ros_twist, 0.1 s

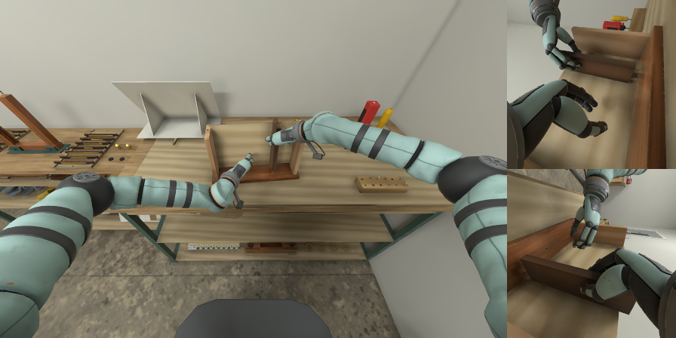R 627 -82 182, 71 10 -70, -12 99 2, 9, tips 13 30 104, 18 50 105, 3 51 105. L 598 31 100, 82 -1 -57, -44 62 -65, 30, tips 13 -18 104, 18 -60 106, 4 -60 106. Base. Head 0 42. Camera 119 -1 579, 69 0 -73, 0 -100 0

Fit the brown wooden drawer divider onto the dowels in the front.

right_twist: {linear: {x: 0.007, y: -0.005, z: -0.017}, angular: {x: 0.00, y: 0.00, z: 0.00}}
right_gripper: {position: 0.000}
right_thumb: {thumb_x: 0.000, thumb_y: 0.000, thumb_z: 0.000}
right_index: {index_x: 0.000, index_y: 0.000, index_z: 0.000}
right_middle: {middle_x: 0.000, middle_y: 0.000, middle_z: 0.000}
left_twist: {linear: {x: 0.000, y: 0.000, z: 0.000}, angular: {x: 0.00, y: 0.00, z: 0.00}}
left_gripper: {position: 0.029}
left_thumb: {thumb_x: 0.000, thumb_y: 0.000, thumb_z: 0.000}
left_index: {index_x: 0.000, index_y: 0.000, index_z: 0.000}
left_middle: {middle_x: 0.000, middle_y: 0.000, middle_z: 0.000}
cmd_vel: {linear: {x: 0.000, y: 0.000}, angular: {z: 0.00}}
head: {pan: 0.00, tilt: 0.00}
